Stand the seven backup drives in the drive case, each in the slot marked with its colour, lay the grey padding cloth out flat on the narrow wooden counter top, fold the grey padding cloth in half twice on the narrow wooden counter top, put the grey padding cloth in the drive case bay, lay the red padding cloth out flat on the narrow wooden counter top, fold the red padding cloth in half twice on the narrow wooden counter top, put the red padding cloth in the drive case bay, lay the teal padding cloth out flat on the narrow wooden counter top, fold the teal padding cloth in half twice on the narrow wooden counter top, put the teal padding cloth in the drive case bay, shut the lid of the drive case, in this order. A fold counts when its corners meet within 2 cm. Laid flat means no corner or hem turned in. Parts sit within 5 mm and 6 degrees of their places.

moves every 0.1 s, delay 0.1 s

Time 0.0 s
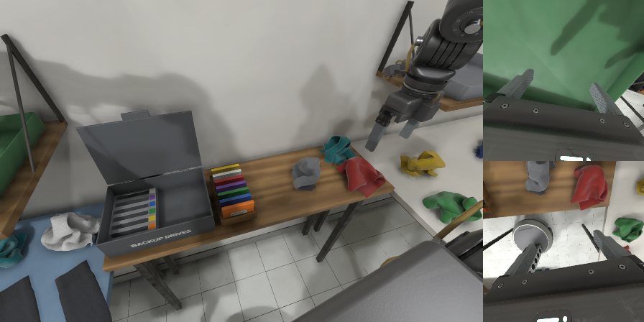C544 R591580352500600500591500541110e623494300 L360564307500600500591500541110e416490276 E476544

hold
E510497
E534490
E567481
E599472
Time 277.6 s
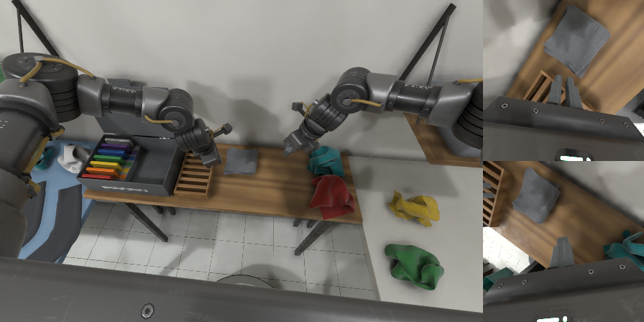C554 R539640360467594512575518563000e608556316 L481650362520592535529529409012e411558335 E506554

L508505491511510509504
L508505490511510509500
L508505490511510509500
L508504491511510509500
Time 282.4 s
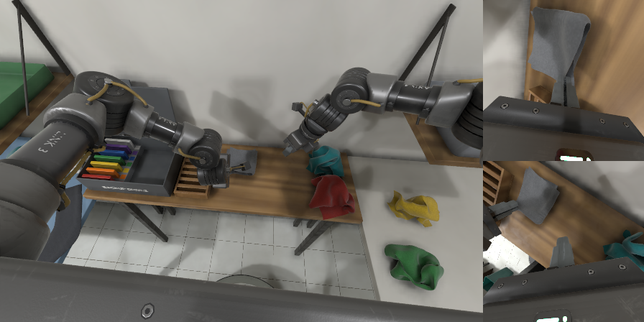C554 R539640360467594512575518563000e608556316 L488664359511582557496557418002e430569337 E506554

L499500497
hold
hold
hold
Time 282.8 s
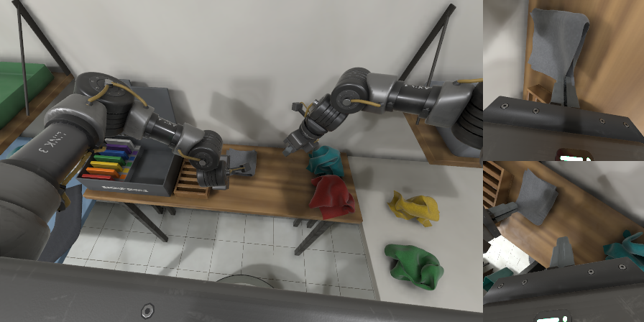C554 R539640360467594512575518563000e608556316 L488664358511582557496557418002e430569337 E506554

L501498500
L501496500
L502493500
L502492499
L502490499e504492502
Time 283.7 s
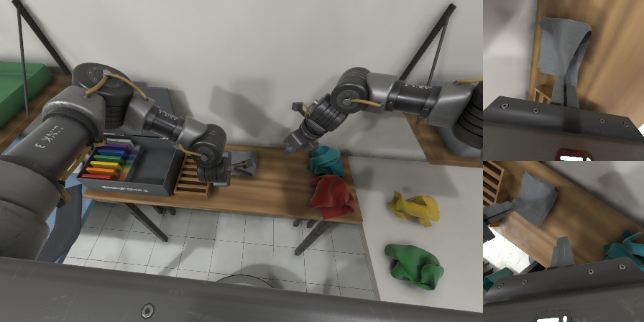C554 R539640360467594512575518563000e608556316 L490658358511582556496557418002e432565337 E506554

L504490500
L504491500
L504492500
L504494500
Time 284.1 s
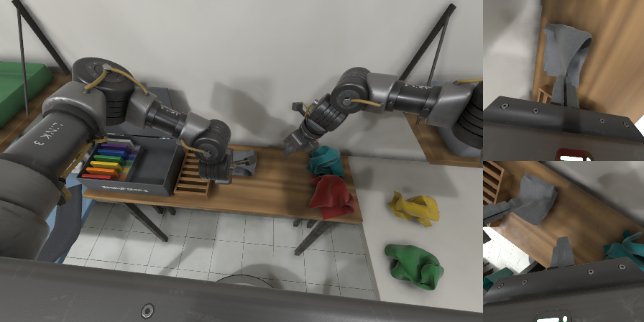C554 R539640360467594512575518563000e608556316 L491654357511582556496557418002e434563338 E506554

L502495500
hold
hold
hold
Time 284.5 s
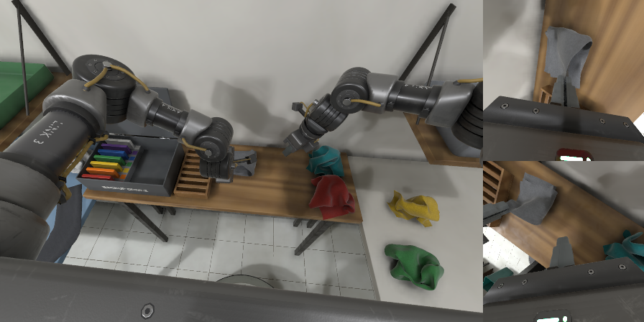C554 R539640360467594512575518563000e608556316 L492653358511582556496557418002e435561338 E506554

L500501499
L499503498
L497506498
L496508498
L495509497
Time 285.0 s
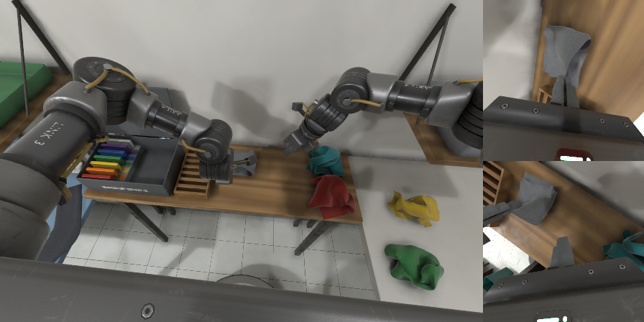C554 R539640360467594512575518563000e608556316 L491654357511582556496557418002e434562338 E506554

L494510497
L495510498
L496509498
L497509498
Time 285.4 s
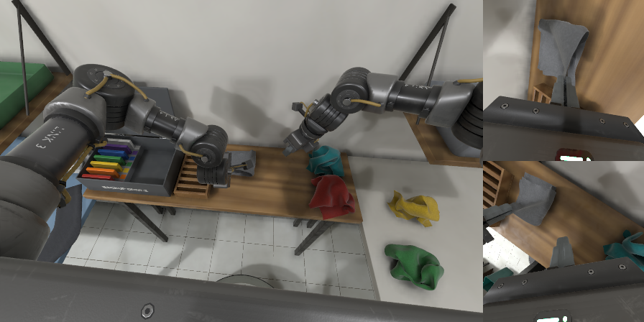C554 R539640360467594512575518563000e608556316 L489659356511582556496557418002e432566337 E506554

L498509499
L498509500
L498508500e500503499
L498506499
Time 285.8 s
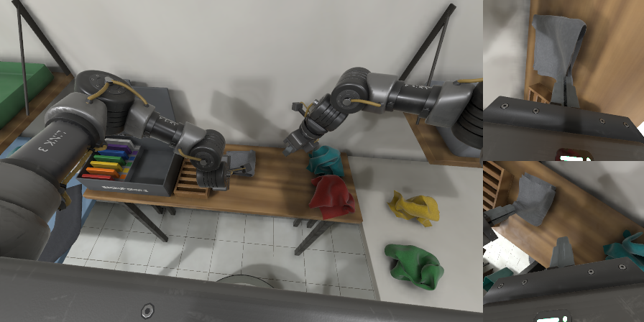C554 R539640360467594512575518563000e608556316 L488662356511582557496557418002e431568337 E506554

L499504499
hold
hold
hold
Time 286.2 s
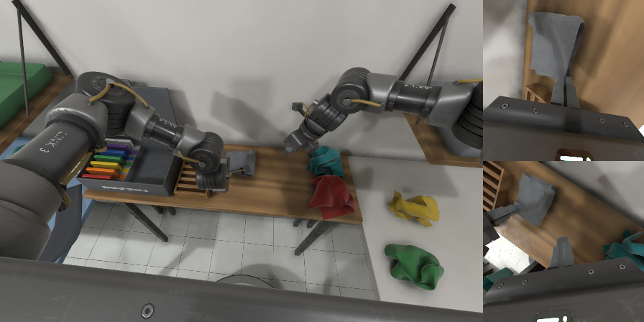C554 R539640360467594512575518563000e608556316 L488664356511582556496557418002e431569337 E506554

hold
L501499500502500499500
L501498500505500499500
L501497501510499499500
L501497502513499499500
L502497503513499499500
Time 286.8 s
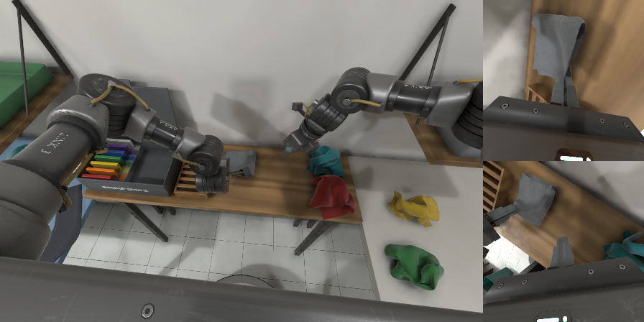C554 R539640360467594512575518563000e608556316 L488663356512578562497563422002e432571336 E506554

L502497504511499499500
L501499504507499499500
L501500504
L502501503501500500500
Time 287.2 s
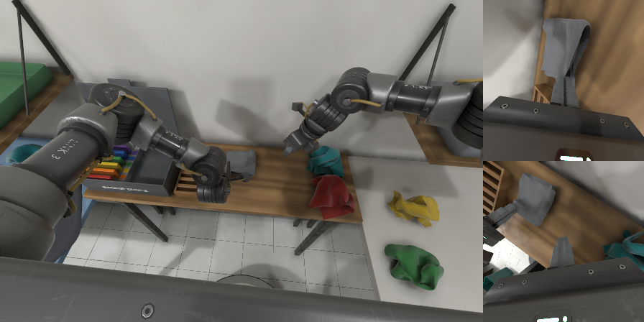C554 R539640360467594512575518563000e608556316 L489662357512567573499574432002e434575335 E506554

hold
hold
L500500500
hold
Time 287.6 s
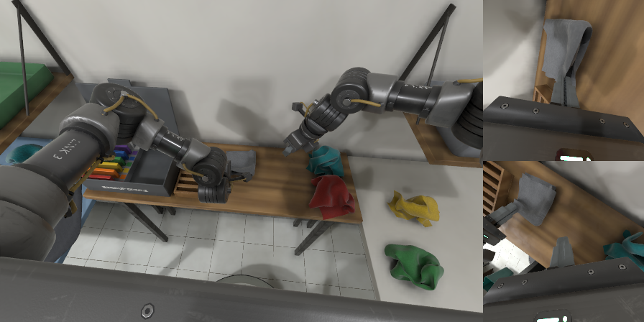C554 R539640360467594512575518563000e608556316 L489663358512567573499574433002e435574335 E506554

hold
L500500499499500500500e503497501
L499501498498500500500
L498501496496500500500
L497502494494501501500
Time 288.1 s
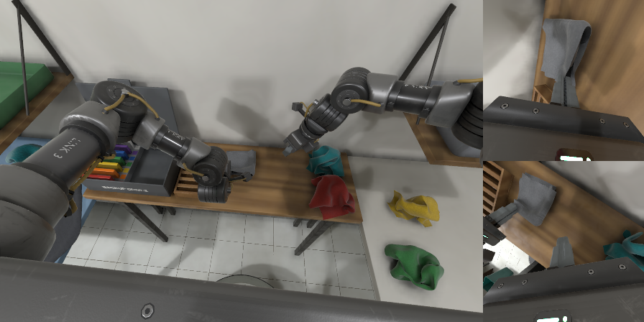C554 R539640360467594512575518563000e608556316 L489663358512568572499573431002e435573336 E506554

L497502493493501501500
L498502493493500501500
L498502495494500500500
L499501497496500500500
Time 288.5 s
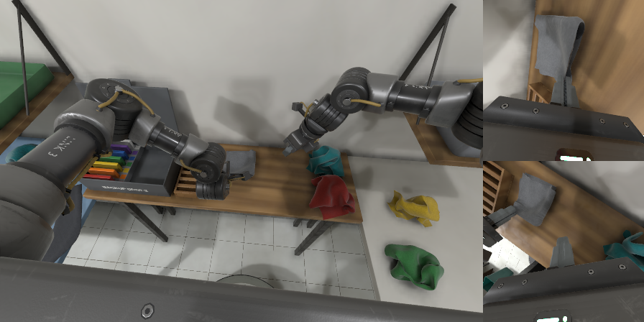C554 R539640360467594512575518563000e608556316 L488663355512575565497566425002e433572336 E506554

L499500498
hold
hold
hold
L500500500500500500511
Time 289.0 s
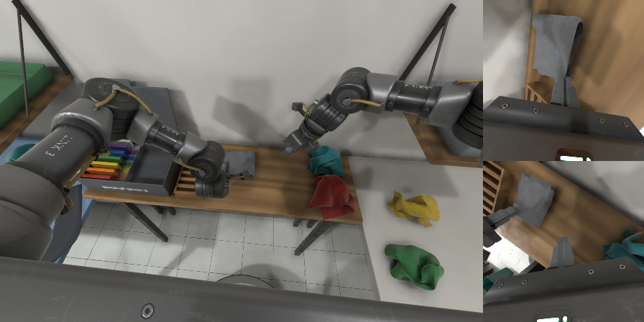C554 R539640360467594512575518563000e608556316 L488664354512576563497564423002e432572336 E506554

hold
hold
L500500500
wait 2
L500499499
L500497497
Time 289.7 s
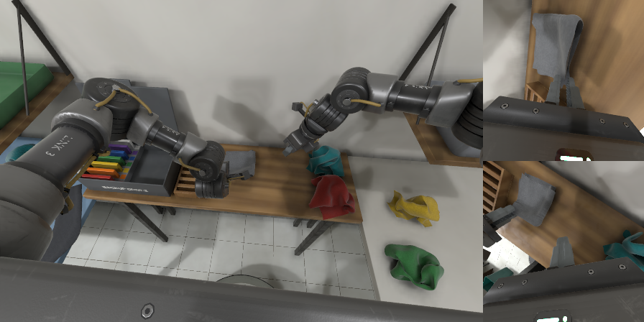C554 R539640360467594512575518563000e608556316 L488664354512576563497564423013e432572336 E506554

L499494495
L498491494499501500496
L497490497496501498500
L496490500492500496494
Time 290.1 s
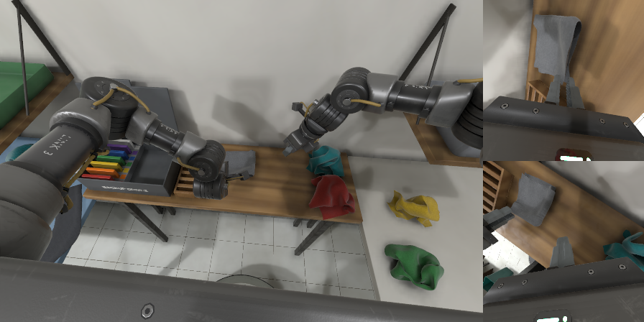C554 R539640360467594512575518563000e608556316 L487661352513578562497562422013e430570336 E506554

L495490504489500494500
L495490505487502492495e464479498
L495489507486502491500
L495488507485502491500
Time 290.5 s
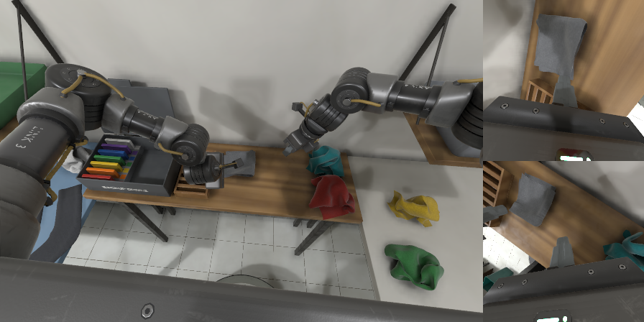C554 R539640360467594512575518563000e608557316 L485657354520584550501551414000e421565336 E506554

L495489509486502491500
L495491511489501492500
L495495515492501495500
L496498519495501497500
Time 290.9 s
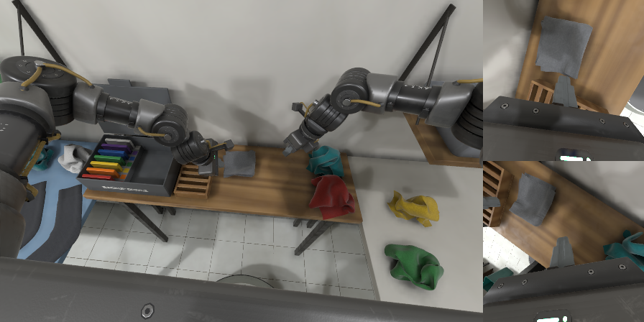C554 R539641360467594512575518563000e608557316 L483653358531589534504534406000e409559334 E506554

L496501521
L496503520
L497503516
L499502511
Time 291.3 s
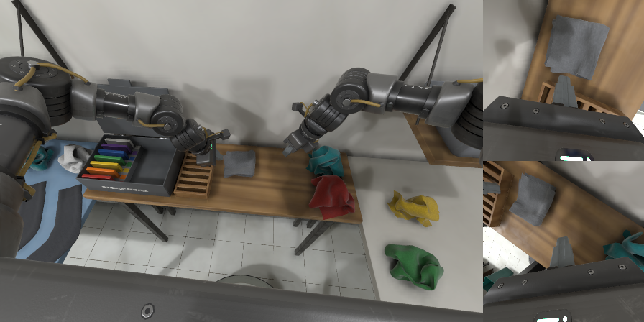C554 R539641360467594512575518563000e608557316 L482654366532589531504531405000e407559333 E506554

hold
L500499502
hold
hold
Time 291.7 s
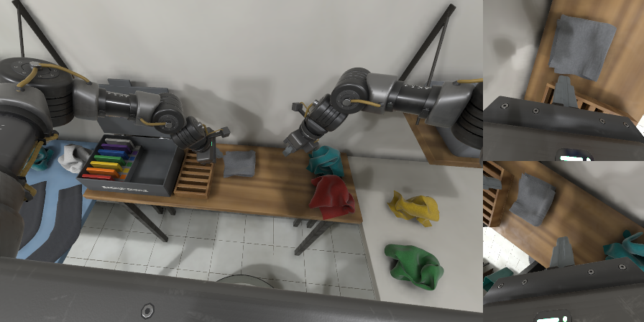C554 R539641360467594512575518563000e608556316 L482654368532589531504531405000e407560333 E506554

hold
L500500500499497500500e502498501
L500501500498494500500e505498502
L500501501497490500500
L500501502496487500500
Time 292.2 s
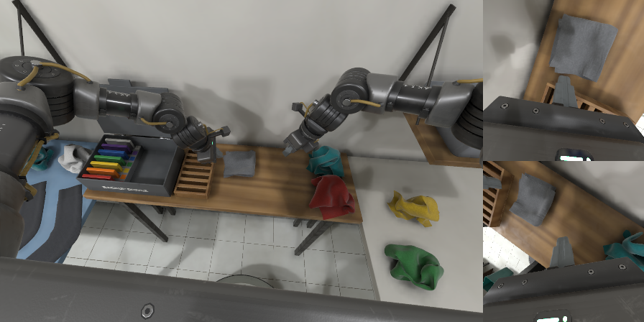C554 R539641360467594512575518563000e608557316 L482654368531590531508530405000e408559334 E506554

L501500503495485500500
L501500503495483500500
L501500503495483500500
L501500503495483499500
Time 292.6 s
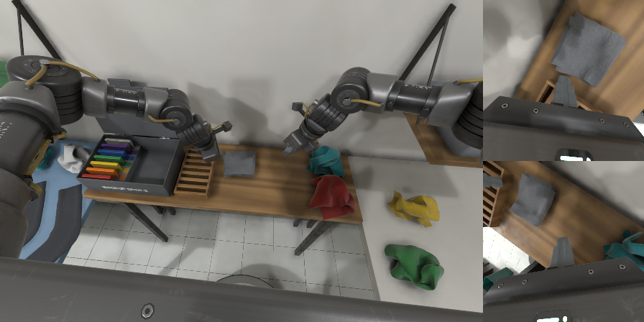C554 R539640360467594512575518563000e608556316 L482654370524592531530523408000e413560335 E506554

L500501503494482500500e512500503
L500501502494482500500
L501500503495483500500
L501500502495483500500
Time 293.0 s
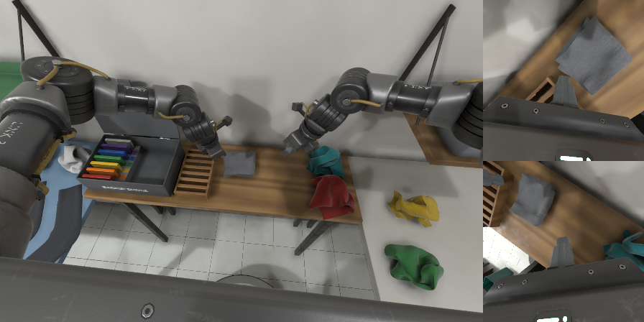C554 R539641360467594512575518563000e608557316 L482655371518594529550517415000e417560336 E506554

L501500502494483500500
L501501502494483500500e515499503
L501501502495483500500
L501500502495483500500
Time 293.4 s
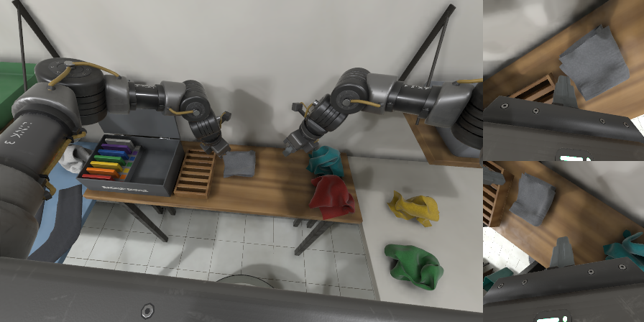C554 R539641360467594512575518563000e608556316 L482655372512596525569510429000e422561337 E506554

L501500502495483500500
L501500502494483500500
L501500502494483500500
L501500502495483499500
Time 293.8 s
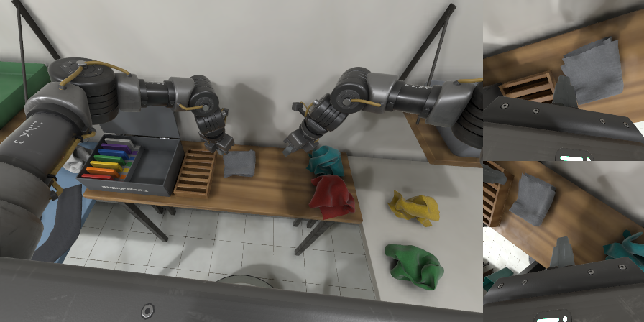C554 R539640360467594512575518563000e608556316 L482655373506598520585505447000e427562338 E506554

L501501502495483500500
L501500502495483500500
L502500502495483500500
L501501501495484500500
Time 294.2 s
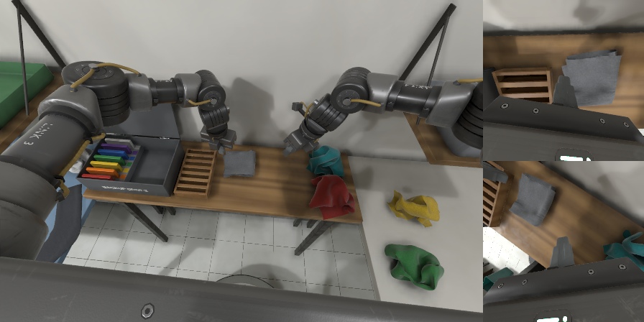C554 R539640360467594512575518563000e608556316 L483655373503599513595502469000e432563338 E506554

L502504501495487500500
L501507501497490500500
L500512501498494500500
L500514501
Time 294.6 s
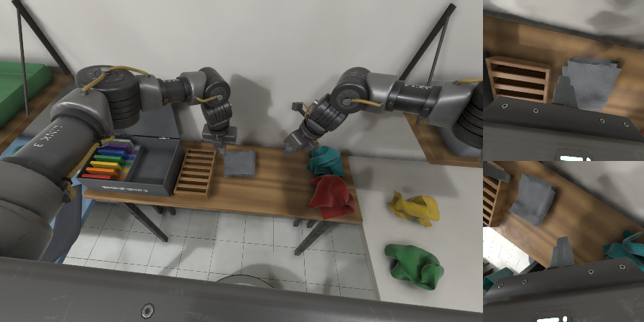C554 R539640360467594512575518563000e608556316 L484657374501600507599500489000e437566337 E506554

L500515501
L500514501
L500511501
L500508500
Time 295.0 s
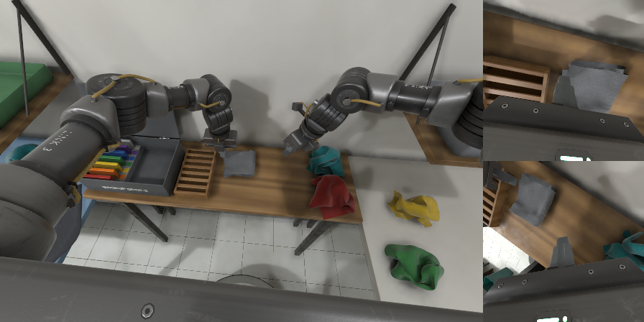C554 R539640360467594512575518563000e608556316 L484663374501600506599500490000e439569337 E506554

L500504500
hold
hold
hold
L500502500
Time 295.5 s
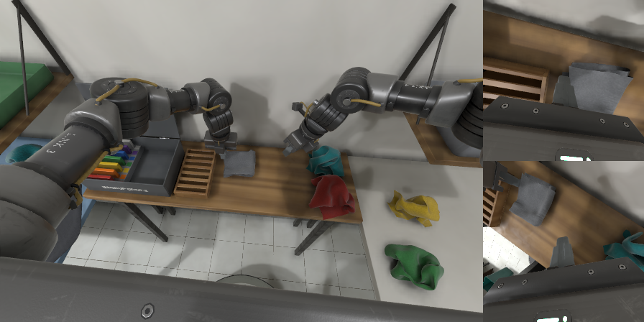C554 R539640360467594512575518563000e608556316 L484665375501600507599500490000e439571336 E506554

L499504500
L499506500e502499500
L499506500e502500500
L500504500
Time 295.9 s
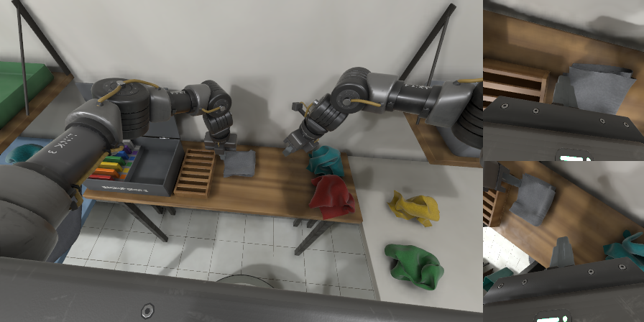C554 R539640360467594512575518563000e608556316 L483667375501600507599500489000e440571336 E506554

L500503500
L500503502
L500503504
L500503505
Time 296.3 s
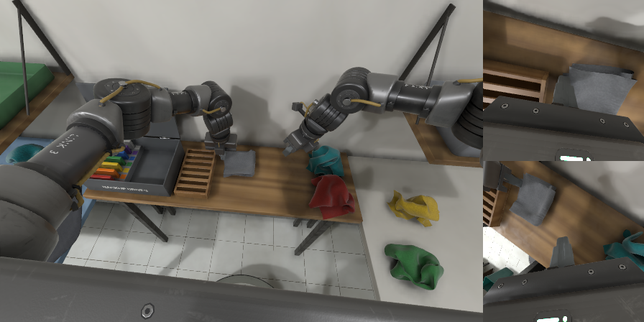C554 R539640360467594512575518563000e608556316 L484667375501600507599500490000e441571337 E506554

L501502506
L501502506
L501503506
L501503505
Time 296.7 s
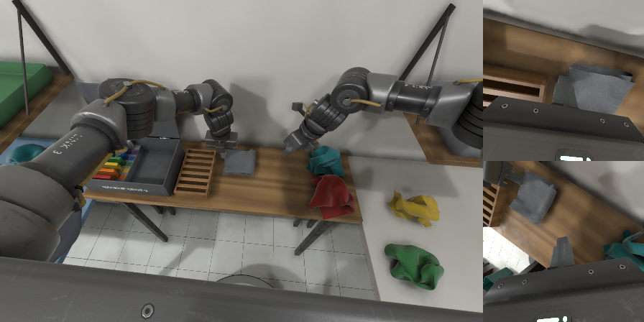C554 R539640360467594512575518563000e608556316 L484667377501600507599500490000e443571336 E506554

L500503504
hold
hold
L500502501
hold
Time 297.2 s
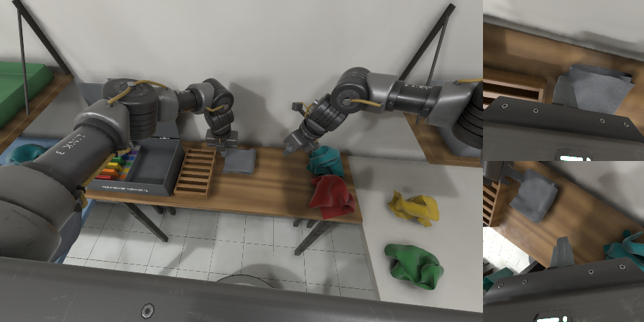C554 R539640360467594512575518563000e608556316 L484667379501600507599500490000e444571336 E506554

hold
hold
hold
L499500500
L499497500
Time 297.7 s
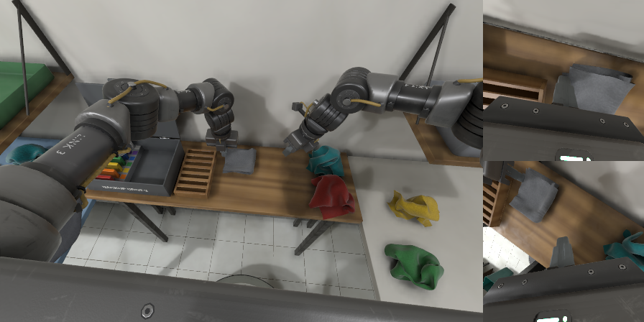C554 R539640360467594512575518563000e608556316 L484667379501600507599500490000e445571336 E506554

L499492500
L499488499500501500510
L499487498500504500500
L499489497500507500518
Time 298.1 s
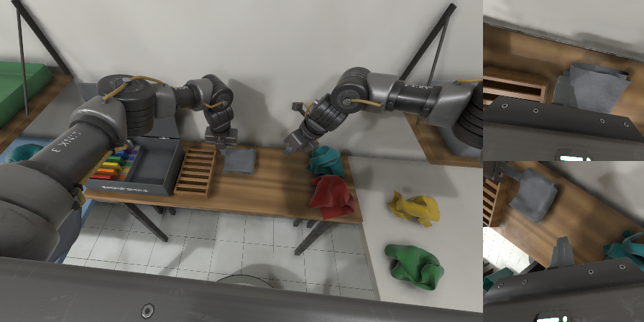C554 R539640360467594512575518563000e608556316 L484664379501600507599500488000e443570336 E506554

L500492497500512500500
L501495496499515501508
L501497496499517501500
L501497495499518501508
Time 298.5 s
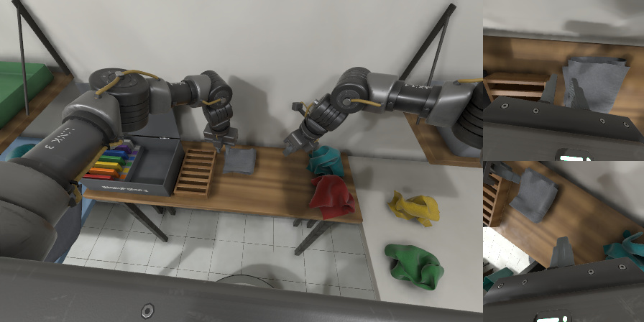C554 R539640360467594512575518563000e608556316 L484661377501600506596501471025e441567337 E506554

L500497495499518501500
L500497495499518501508
L500497495499518500500
L498497496499518501508e499490501
